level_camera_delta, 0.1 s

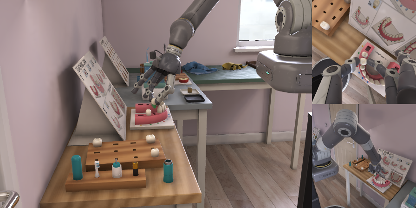R -9 324 1180, -40 88 -25, -60 -4 80, 18, tips 0 -24 176, 30 95 176, 0 18 177, -30 95 176. Base. Camera 435, 0 28 96, 100 2 0

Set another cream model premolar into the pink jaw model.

R500513500500500500485t500505498m500492497r500501500 B500500500
